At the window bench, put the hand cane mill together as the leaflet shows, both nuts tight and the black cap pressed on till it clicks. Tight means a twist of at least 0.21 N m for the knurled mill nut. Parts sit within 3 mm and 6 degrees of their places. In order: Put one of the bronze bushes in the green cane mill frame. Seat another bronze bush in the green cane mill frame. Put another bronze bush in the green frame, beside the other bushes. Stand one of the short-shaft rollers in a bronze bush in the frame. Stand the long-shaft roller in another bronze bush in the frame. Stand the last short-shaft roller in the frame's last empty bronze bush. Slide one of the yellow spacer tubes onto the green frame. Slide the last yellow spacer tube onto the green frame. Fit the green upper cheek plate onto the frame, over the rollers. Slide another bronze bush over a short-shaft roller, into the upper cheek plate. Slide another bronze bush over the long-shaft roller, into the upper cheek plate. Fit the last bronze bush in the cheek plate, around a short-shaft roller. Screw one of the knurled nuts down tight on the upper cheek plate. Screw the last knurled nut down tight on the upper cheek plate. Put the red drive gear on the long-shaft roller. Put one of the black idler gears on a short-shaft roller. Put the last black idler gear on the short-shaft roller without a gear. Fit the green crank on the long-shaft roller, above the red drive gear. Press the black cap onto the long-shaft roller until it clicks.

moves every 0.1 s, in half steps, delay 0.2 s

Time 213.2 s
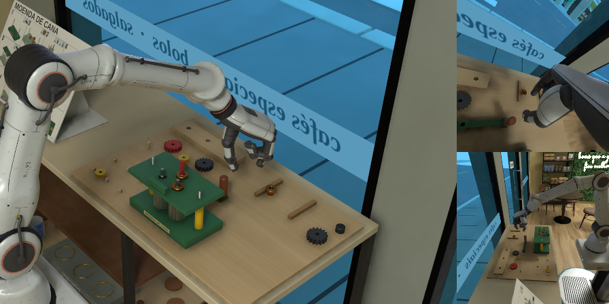C534 R526760618499600498594501535028t521532677i522601678m509561605r486557594l469556584e421659540

R544520513504466499500t500501500i500498500m500501500r500499500l501500500
R542522514504472499500t500505499i500496499m500500499r500500499l500500499
R540524514502478499500t499497501i499505501m500500503r500500502l500500502
R526526510502484499500m500500502
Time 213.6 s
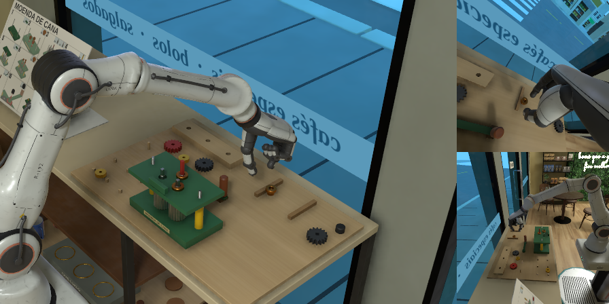C534 R536765622499600498581502559021t522536676i522595677m509562604r486557592l470555583e432664544

R513526504502490499500
R506522502502494499500
R504516501502496499500
R502510499
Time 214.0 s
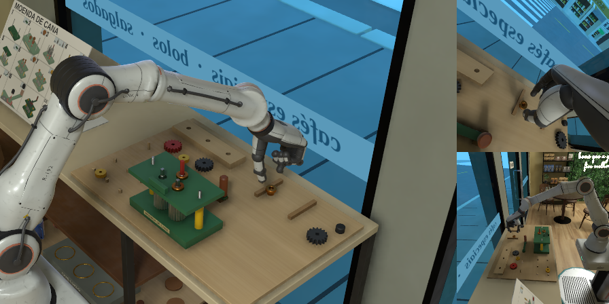C534 R542771624499600498574502567025t521534677i522599678m509562606r486557594l470556584e439668547

hold
hold
hold
hold
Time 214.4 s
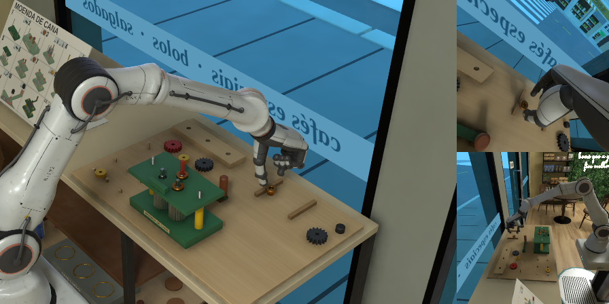C534 R542773625499600499573501568025t521534677i522599678m509562606r486557594l470556584e440669547

R498498499
hold
R498498499
R498498499
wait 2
R500516500t500503500i499497500
R499532502t500505499i500496499m500500499
R499538502t500502500i500498500m500501500
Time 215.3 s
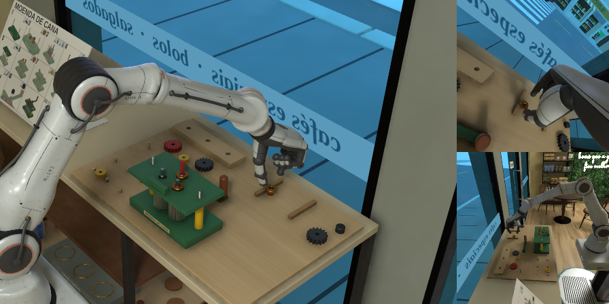C534 R542773625500600499573501568025t521534677i522599678m509562606r486557594l470556584e440669547

R500528500t500504499i500496499m500500499
R498526499t501508498i501491498m500500496r500500496l501501497
R498522499t501500500i500499500m500500501r499500500l501500500
R499514498t500502500i500497500m500500499r500500499l500500499
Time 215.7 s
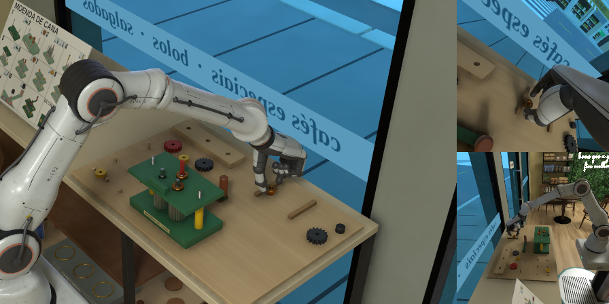C534 R542781625499600499573501568019t521539676i522595678m509562605r486557593l470556584e443671549

R499504498t499494502i499505502m500500503r500500502l500499502
Ri499503501
hold
Rt500504500i500496500
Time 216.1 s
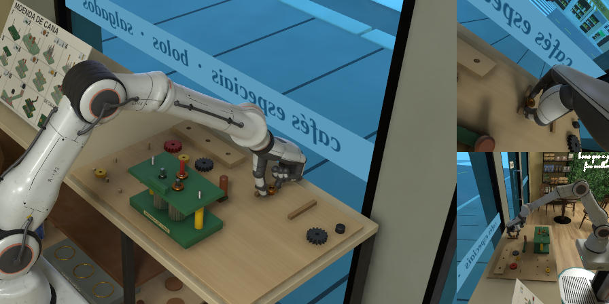C534 R542783626499600499573501568018t521539676i522595678m509561604r486557593l470555584e444672550

Rt500507500i500493500
hold
Rt500505500i500493500
Rt500501499i500497499
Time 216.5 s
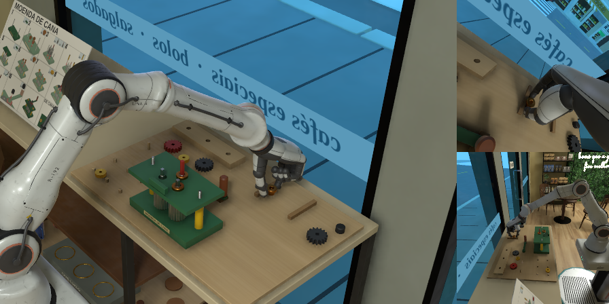C534 R542783626499600499573501568015t521540677i522593679m509561605r486557593l470555584e444672550

Rt501507498i501492498m500500499r500500499l500501499
Rt501513496i502487496m500500495r500500496l501501496
Rt502518495i503484495
Rm500500495r500500496l501501496
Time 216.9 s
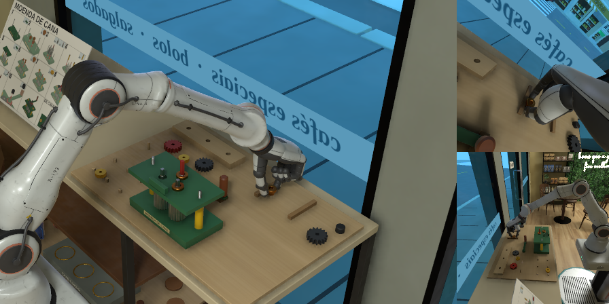C534 R542783626499600499573501568011t521543677i522589678m509562605r486557593l470556584e444672550

Ri502484495m500500495r500500496l501501496
Rr500500496
Rm500500496r500501496l500501497
Rm500500496r500501496l500501497
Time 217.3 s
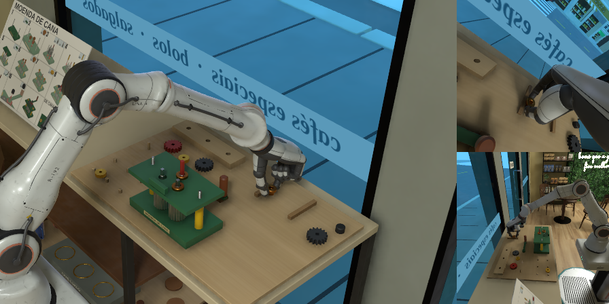C534 R542783626499600499573501568010t521544676i523588678m509562599r486557588l470557579e444672550

hold
Rm500500496r499501496l500501497
Rm500501496
hold
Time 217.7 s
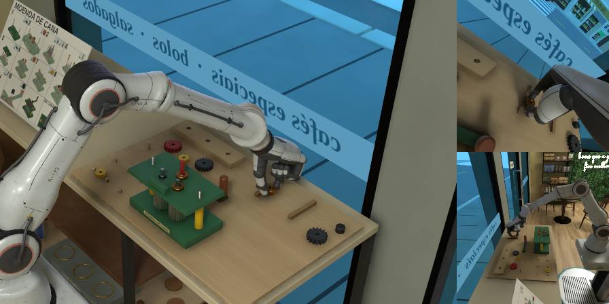C534 R542783626499600499573501568010t521544676i522588678m509562594r486558583l470558575e444672550

R499492498m500502498r500502499l500501499
R499468498500496500500
R493442496500492500500
R470430489500486500500r499502499
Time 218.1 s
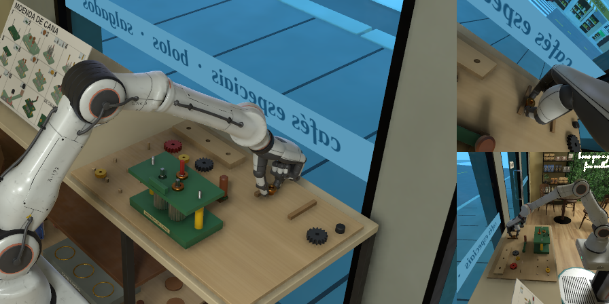C534 R542782625499600499573501568011t521544676i522588678m510564590r486559580l469559573e444672549

R444430479500478500500
R424434473500468500500
R417434471499460502500
R414438468499458504500
